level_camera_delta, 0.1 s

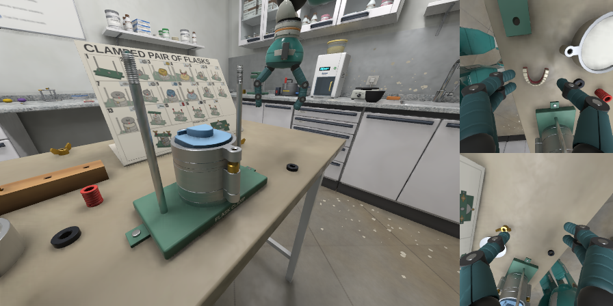R 135 48 454, -2 100 0, 96 2 -27, 88, tips 0 -53 145, 12 52 147, -12 52 147. L -162 116 30, -1 100 0, -58 -1 81, 67, tips 0 42 145, 12 -41 146, -12 -41 146. Base. Head -32 24. Camera 175, 0 41 91, 100 0 0

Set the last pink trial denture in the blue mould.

R501500502501500500499t500500500i500500500m500500500 L500503500500500500501t500500500i500500500m500500500
